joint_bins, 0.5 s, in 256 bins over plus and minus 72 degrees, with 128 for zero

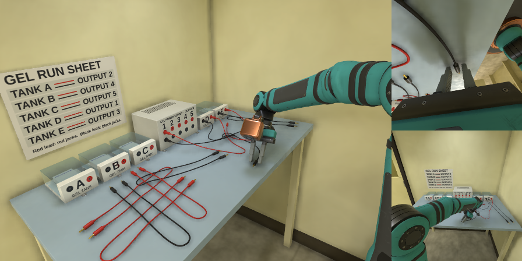R joints 46 1 112 22 90 -139, 468 -301 17, 2 52 -85, -100 3 0, 25. Camera 259 506 505, 46 -80 -40, -88 -47 -7

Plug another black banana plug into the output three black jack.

128 128 128 128 128 128 6
